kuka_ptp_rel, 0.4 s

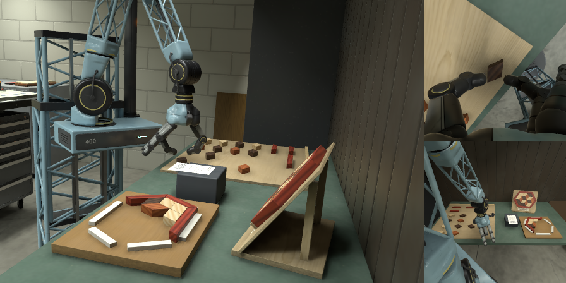R joints -65 9 -37 144 11 30 134, 377 186 46, 0 0 -100, -43 -90 0, 33, tips 0 -29 158, 30 125 157, 0 27 160, -30 122 159. Torso joints 455. Base. Camera 1388 -509 361, -76 62 -21, 62 78 6

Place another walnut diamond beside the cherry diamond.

PTP_REL {A1 1.74, A2 2.41, A3 1.58, A4 0.49, A5 3.65, A6 -2.40, A7 -2.94}
GRIP(33.1)
